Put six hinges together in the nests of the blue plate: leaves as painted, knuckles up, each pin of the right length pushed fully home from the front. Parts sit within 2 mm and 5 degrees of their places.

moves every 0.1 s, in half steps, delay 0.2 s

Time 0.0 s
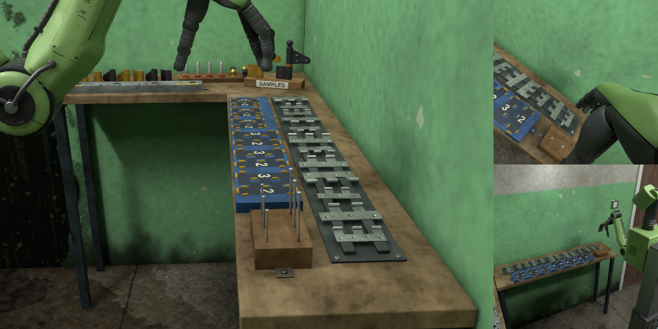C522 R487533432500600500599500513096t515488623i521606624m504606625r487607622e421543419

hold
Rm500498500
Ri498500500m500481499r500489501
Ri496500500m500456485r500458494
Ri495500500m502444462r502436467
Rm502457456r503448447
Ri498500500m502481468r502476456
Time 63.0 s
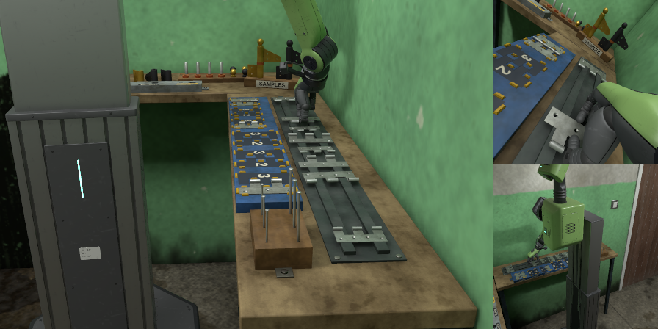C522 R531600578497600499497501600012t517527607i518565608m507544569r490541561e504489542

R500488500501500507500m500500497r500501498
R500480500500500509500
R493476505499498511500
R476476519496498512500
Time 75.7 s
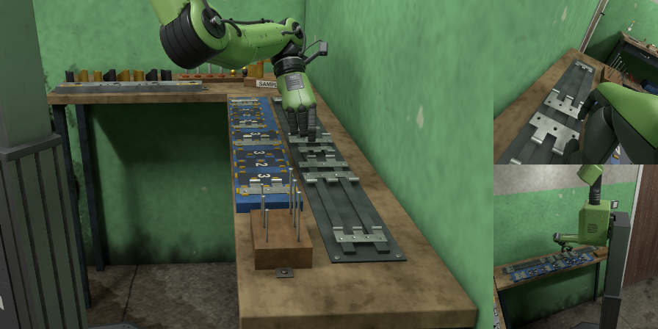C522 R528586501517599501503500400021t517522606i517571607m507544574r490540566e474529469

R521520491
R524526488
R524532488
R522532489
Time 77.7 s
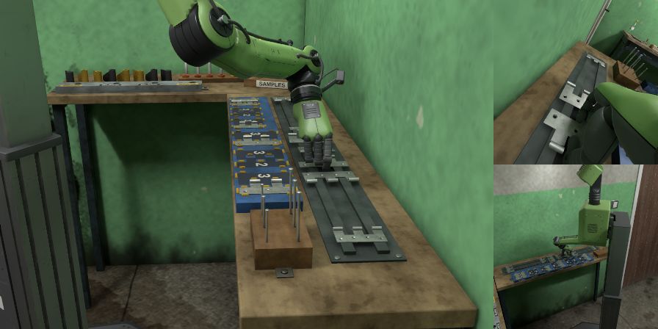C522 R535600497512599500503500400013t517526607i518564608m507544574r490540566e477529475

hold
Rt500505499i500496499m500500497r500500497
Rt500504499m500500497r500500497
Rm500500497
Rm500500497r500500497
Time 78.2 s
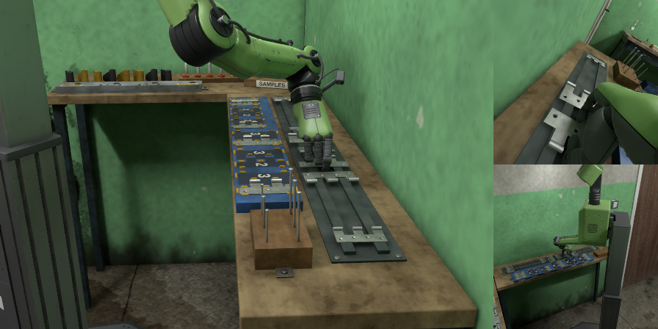C522 R535600497512599500503500400012t517527606i518565607m507544571r490540563e477529475

hold
R500496500500500500500i501495498m500500497r500501498
R500490500501500498500
R500482500500500496500
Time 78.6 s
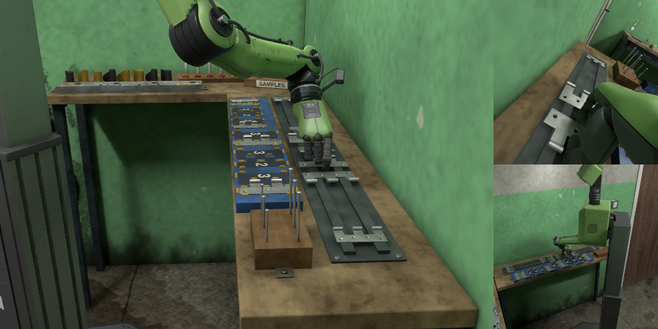C522 R535600497512599500503500400012t517527607i517565608m507544568r490540560e477529475

R496476500501500494500m500501498r500501498
R485472499501498494500
R469470495500496496500
R441476492502492496500
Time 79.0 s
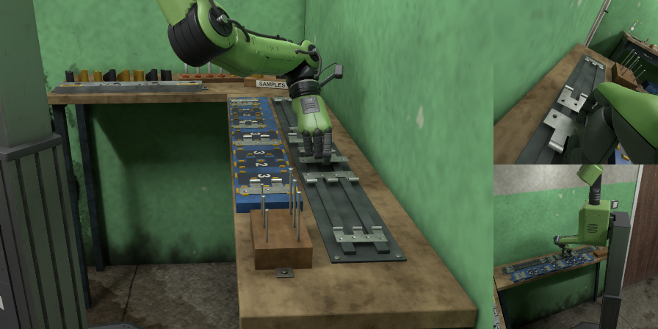C522 R534596497516599501504500400012t517527607i518565608m507544565r490541558e476529471

R416484488505490498500
R404488486511492497500
R404486486515496497500
R409488489511498501500
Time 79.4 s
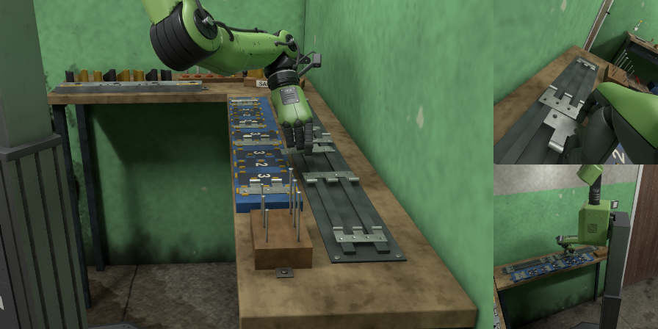C522 R520591495518598505510503401012t517527607i518565608m507545564r490542557e466529458

R421488492506500505500
R440490498503502506500
R457494500502500505500
R477496501500500504500
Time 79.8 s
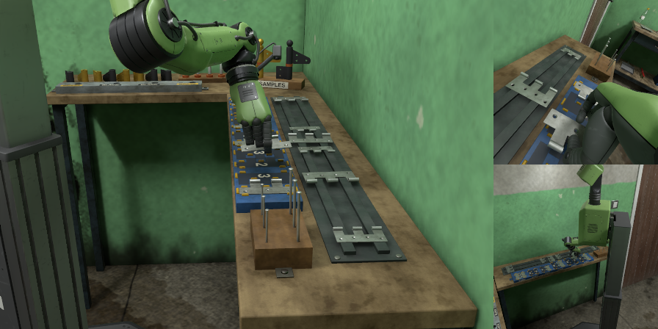C522 R502588493517598512510511401012t517527607i518565608m507545564r490542557e455527449

hold
hold
R500502500
B501500499
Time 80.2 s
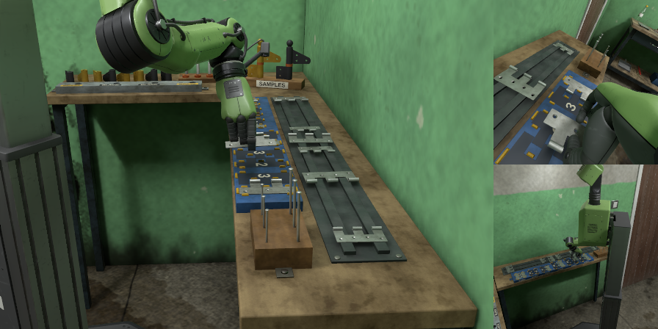C522 R497587493515598513510511401012t517527607i518565608m507545564r490542557e454527449

B508500492
B518500481
B522499475
B514500481
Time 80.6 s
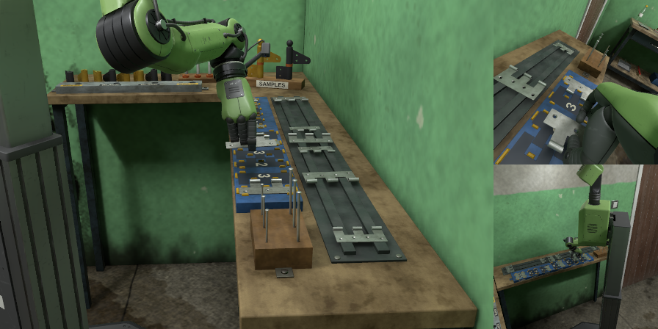C522 R498587493515598513509512401012t517527607i518565608m507545564r490542557e454527450

hold
hold
hold
hold
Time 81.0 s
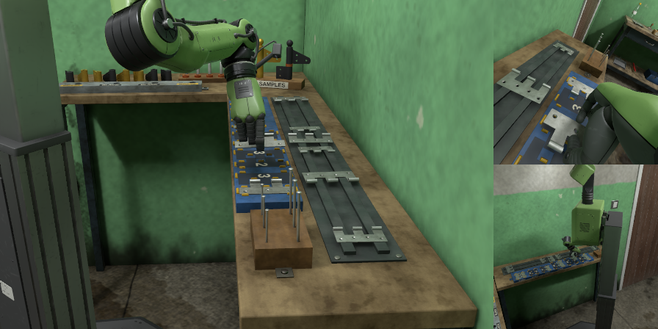C522 R502587493515598512504511401012t517527607i518565608m507545564r490542557e455527451

hold
hold
hold
hold
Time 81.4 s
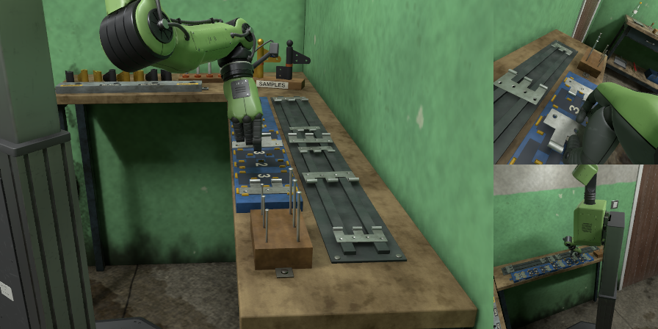C522 R501587493516598512504511401012t517527607i518565608m507545564r490542557e455527451

R501506498
R505514498499498502500
R509522496
R508528493499498502500
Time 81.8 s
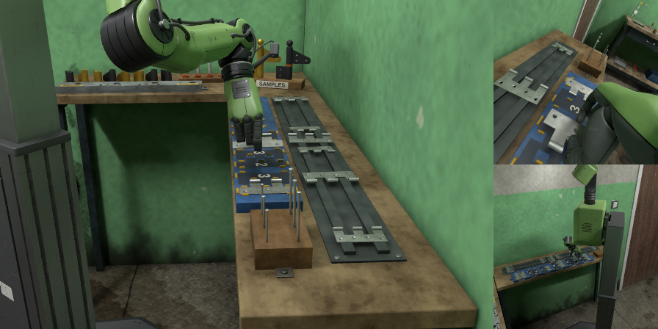C522 R501588493516598512505511401012t517527607i518565608m507545564r490542557e455527451

R505524496
R501518498501498503500
R500514500
R500512500499500502500
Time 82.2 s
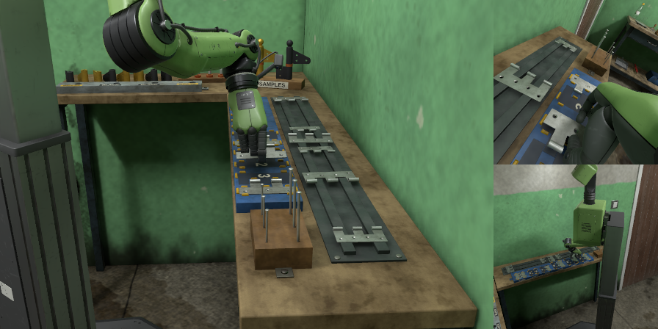C522 R503593492514598512506511401012t517527607i518565608m507545564r490542557e455528452

R500510500
R500506500
R500504500500500500500t499503498r500501500
hold
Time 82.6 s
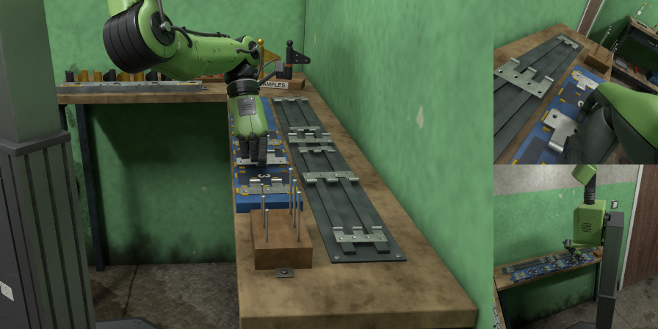C522 R503596492512599512506511401012t517527607i518565608m507545564r490542557e455528453

hold
hold
Rt500501499i501497499
Rt501500500i500499500
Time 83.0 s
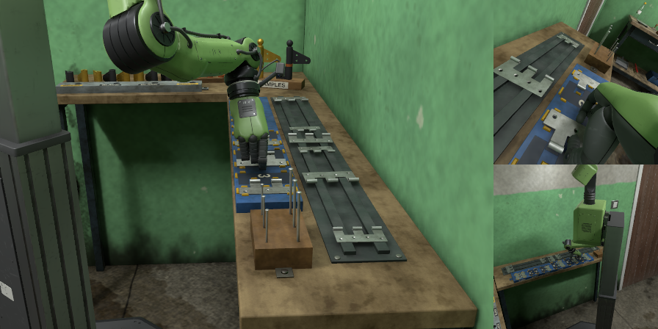C522 R503596492512599512506511401012t517527607i518565608m507545564r490543557e455529453

Rt500498500i500502500
Rt499497500i499503500
Rt499495500i499505500
Rt499497500i499505500m500499504r500499503
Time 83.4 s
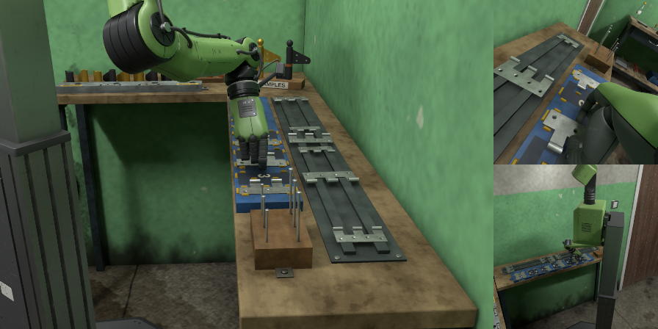C522 R503596492512599512506511401015t517526607i518566608m507545564r490543557e455529453

Rt500499500m500499507r500499505
Rm500499507r500499505
R500498500i500500499m500500506r500499505
R500494500t500500499r500499504
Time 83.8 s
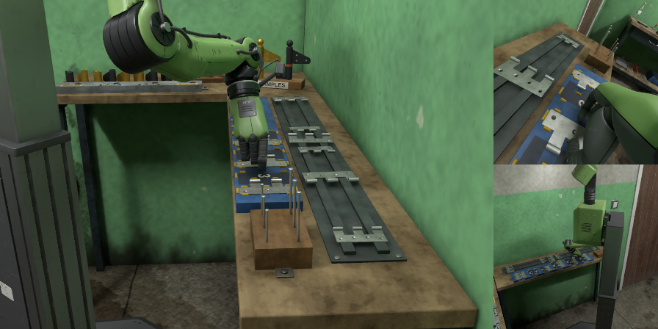C522 R503596492512599512506511401019t516523607i517571608m507544570r490541561e455529453

R498488499501500498500r500499503
R498482499499500497500
R508476497498500495500t500499500i500501500m500500501
R523476494497498492500
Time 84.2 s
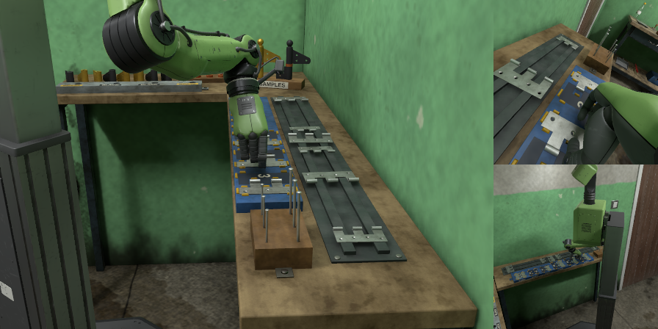C522 R503594492513598512506511401019t517523606i517571607m507544573r490540565e455528452

R548480494496496491500
R581488493492496489500
R594494493490496488500
R591496491490498493500
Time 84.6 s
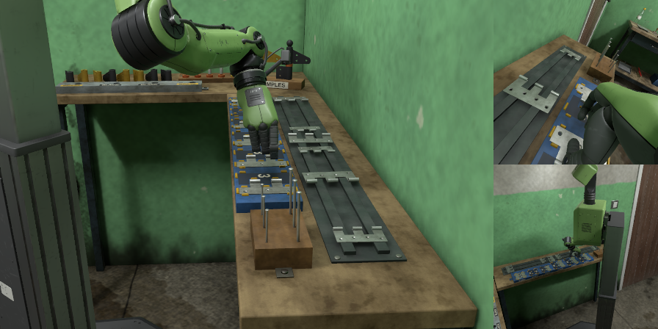C522 R513590490520598508509507401020t517522606i517572607m507544574r490540566e462526452

R575496490491500495500
R557496491493500496500
R534496495496500498500
R515496497
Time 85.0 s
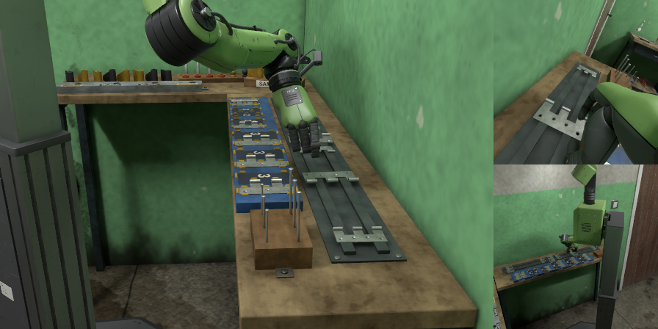C522 R530589488524597502510500400020t517522606i517572607m507544574r490540566e472525456

hold
hold
hold
R500494500
R500482500e500484500
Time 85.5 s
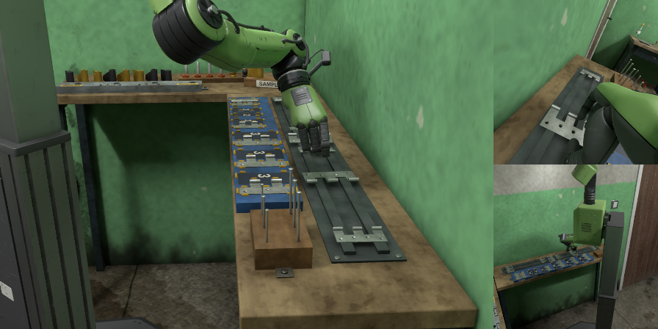C522 R532589487524597501510499400020t517522606i517572607m507544574r490540566e473525457

R500470500e499468502
R500466500e499464502
R498474499e501478498
hold
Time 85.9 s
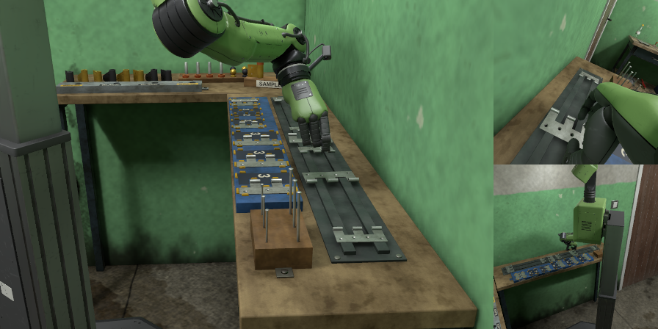C522 R532584488524597502510499400020t517522606i517572607m507544574r490540566e473519457

hold
R507508499
R515518497
R522530493499502502500
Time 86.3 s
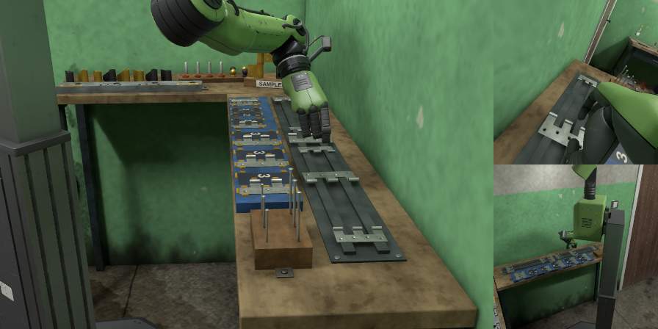C522 R532582487524597502510499400020t517522606i517572607m507544574r490540566e473518457

R528538490501502503500
R529542488501500503500
R524542488500500504500
R515536492499500506500
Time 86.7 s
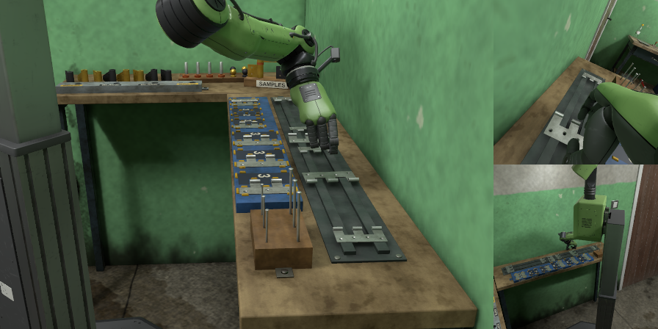C522 R538589486523597502509500400020t517522606i517572607m507544574r490540566e475519462

R509528496499500506500
R503520499500500504500
R500516500500500504500
R498514499
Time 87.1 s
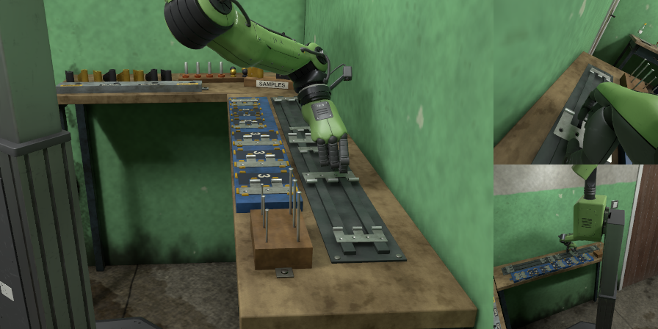C522 R541597484518598501509500400020t517522606i517572607m507544574r490540566e477521466

R498510499501500503500
R496504500
R491500500
R488502498
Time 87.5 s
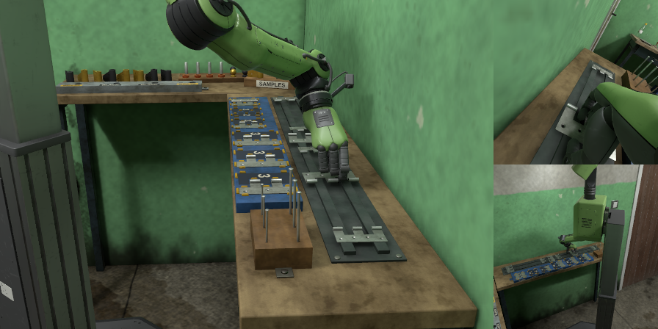C522 R540600484516599501509500400020t517522606i517572607m507544574r490540566e477521468

R489504499499500502500
hold
R497502501i499501501
hold
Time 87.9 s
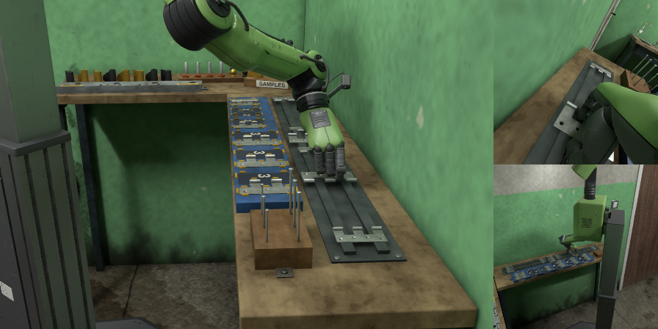C522 R538600484515599501509500400020t517522606i517571607m507544574r490540566e476521467

Rt501505500i501495500
hold
hold
Ri500495500
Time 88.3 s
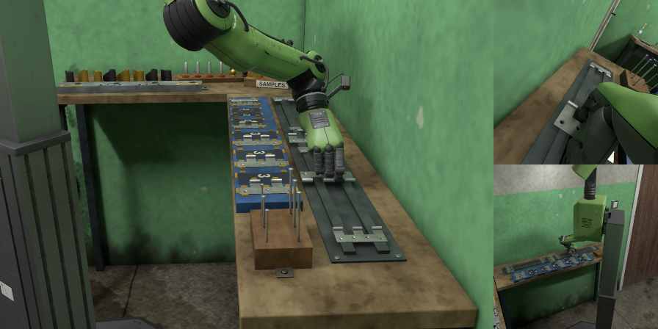C522 R538600484515599501509500400015t517526606i517568608m507544574r490540566e476521467

Rt500501500i500495500
Rt500497500i499500500
Rt499500499i500499499m500500499r500500499
Rt500502499i501498499m500500497r500500497
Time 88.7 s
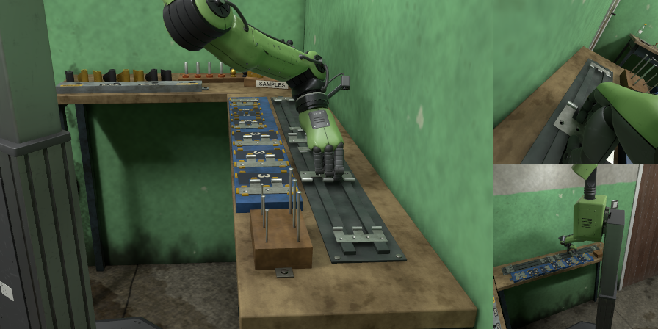C522 R538600484515599501509500400014t517525606i517565608m507544574r490540566e476521467

Rt500504499i501496499
Rm500500497r500500497
Ri500496499m500500497r500500497
Rt500503499m500500497
Rm500500497r500500497
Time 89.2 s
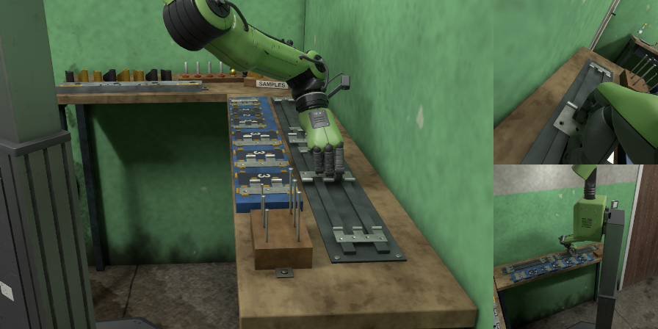C522 R538600484515599501509500400012t517527606i518565607m507544571r490540562e476521467

R500500500m500500497r500501498
R498496499501500498500
R501488498500500496500m500500497r500501499
R500478500501500494500
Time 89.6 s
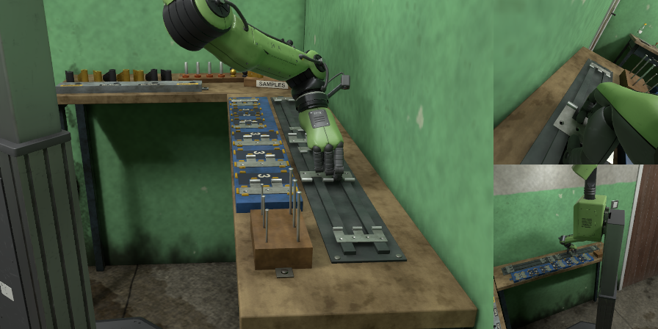C522 R538600484515599501509500400012t517528607i517565608m507544567r490541559e476521467

R489472499499502493500t500501499i501497499r500501499
R471468496498504495500t500500499m500500501r500501500
R442470494496506498500m500500502r500500501
R407480492495508504500
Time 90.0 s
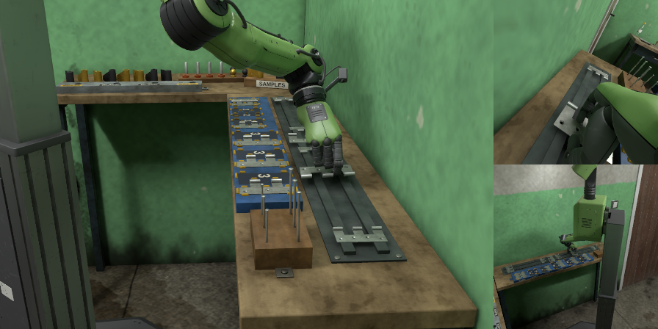C522 R536595483520598501508499400012t517528606i518565608m507544565r490542558e474520462

R384486489499512506500t500501499
R379484486503514504500t500502499i500497498
R385482487504516502500i500496498
R394482492502516505500m500501499r500501499
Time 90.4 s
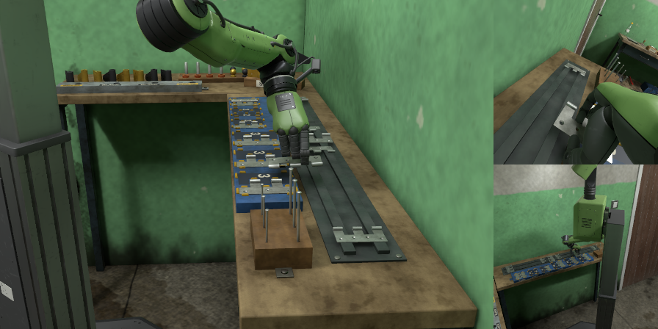C522 R516590481518598498501498400012t517527606i518565608m507544567r490542559e462520452

R413484498500512509500m500501498
R436488501499508511500
R461492502498504508500r500500499
R483496502
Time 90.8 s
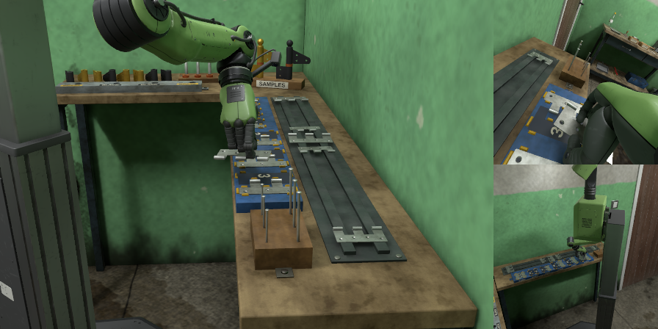C522 R495586479514599498491499400012t518528606i517565608m507545565r490543558e451519448

hold
hold
hold
hold
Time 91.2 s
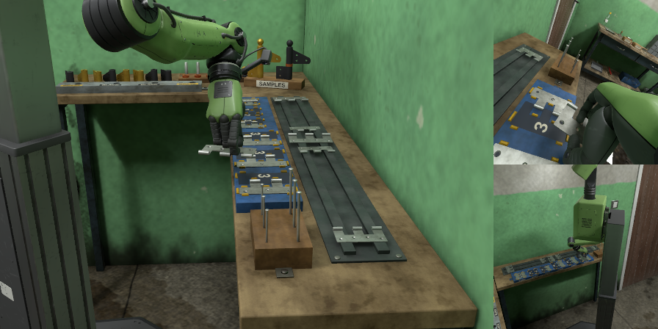C522 R491585480511599497490498401012t518528606i517565608m507545565r490542557e450519448

B500500501
B502500510
B505500526
R501500503 B507500543
R502500505 B509500555
B511501562
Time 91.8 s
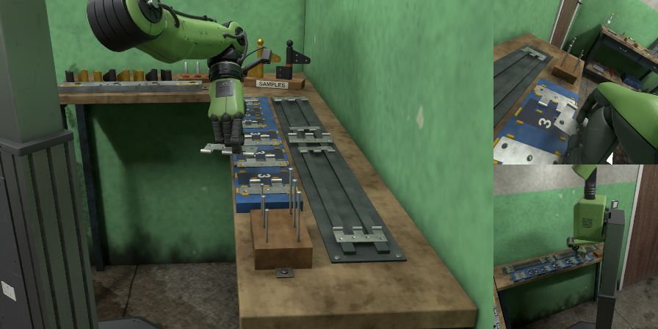C522 R493585485512599498495498400012t518528606i517565608m507545565r490542557e455519454

B511501562
B509500555
B507500543
B505500528
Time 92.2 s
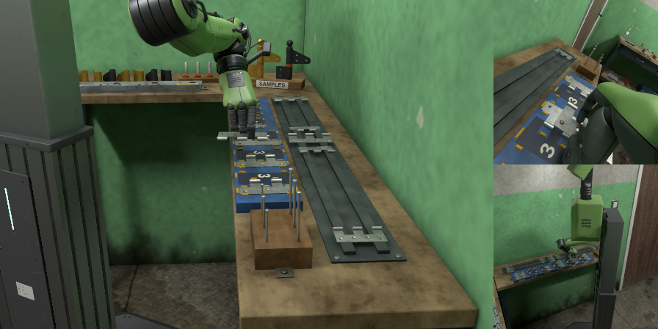C522 R498586508512599500514498401012t518528606i517565608m507545565r490542557e466519469

B502500512
R499500497
hold
hold
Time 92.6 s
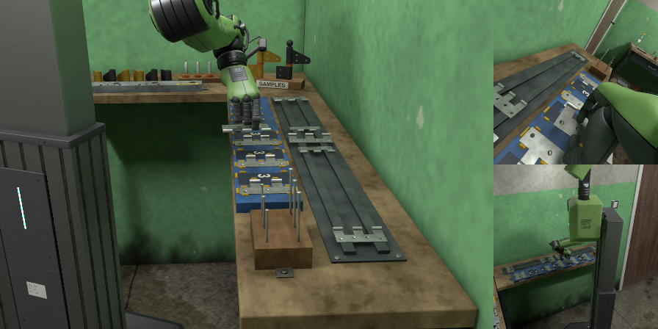C522 R498586516512599500520498402012t518528606i517565608m507545565r490542557e468519474

hold
hold
R507508495498502499500
R516516486495504497500
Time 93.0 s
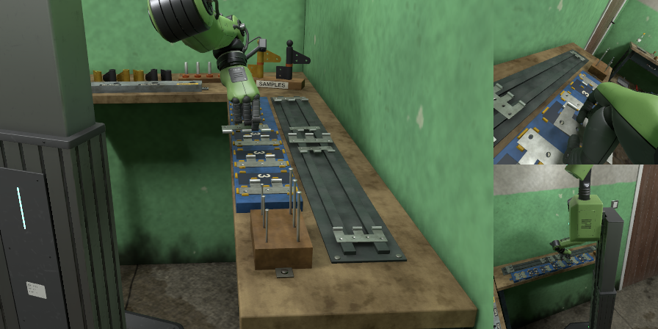C522 R498586516512599501520498402012t518528606i517565608m507545565r490542557e468519473

R526526480491506495500
R533532476491506495500
R526530480492504498500
R516524486494502499500
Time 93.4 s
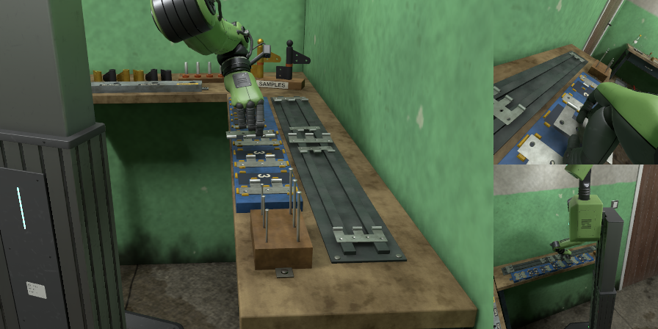C522 R503590512514599496517493402012t518528606i517565608m507545565r490542557e470520475

R508518493497502501500
R503514499499500502500t499501499i501497498
R500510500t499500500i501497499m500499502r500499501
R498506499r500499502
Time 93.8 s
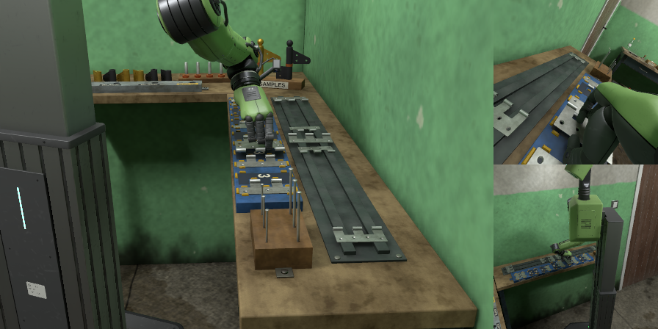C522 R506595510514599492515490402012t518528606i517565608m507545565r490542557e471521477

Rm500499502
Rt499501499m500500502r500500502
hold
hold
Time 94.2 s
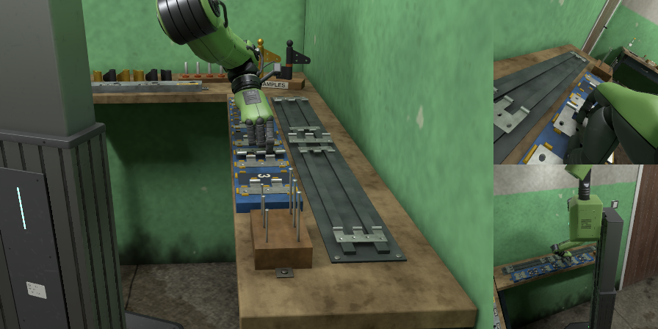C522 R506596509513599492516490402012t517527607i518565608m507544567r490541559e471521477

R500500500499504497500
R501500498500508496500
R501500498500506496500
R500500500
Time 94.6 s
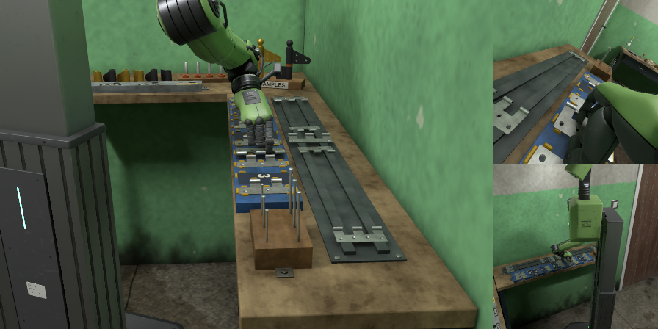C522 R506596509515599491513490401012t516527606i518565608m507544568r490542560e471521478

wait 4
R497500501
hold
hold
Rt501501499i500498499
Rt501500500i500499500
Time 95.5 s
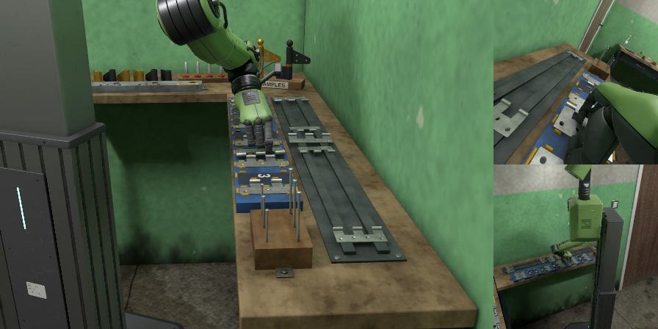C522 R506597509515598492511490401012t516527606i518565608m507544568r490542560e471521478

Rt500499500i500501500
Rt499497500i500502500
Rt499496500i500504500
Ri499505500m500500501r500500501
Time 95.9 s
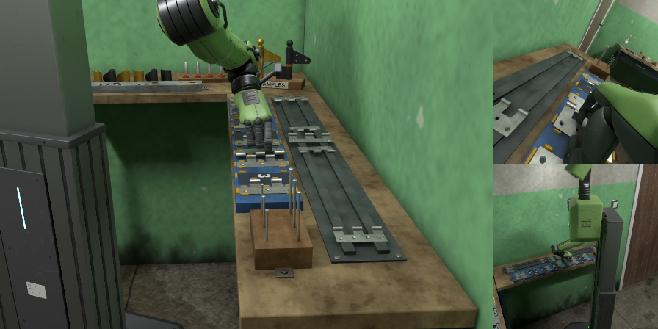C522 R506597509515598492511490401014t517526606i518565608m507544568r490542560e471521478

Rm500500504r500499503
Rm500500505r500499504
R500498500r500499504
R500496500t501500500m500500503
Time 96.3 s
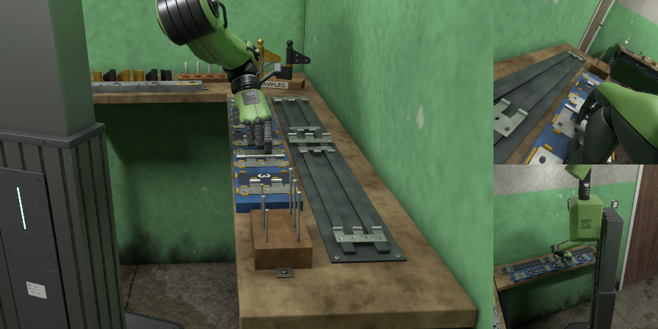C522 R506596509515598491511490401019t516523606i517570608m507544571r490541563e471521478

R500492500r500500502
R500484500499500497500
R501478503500500496500t499496500i499504500
R509474514504500493500t499493500i499508499
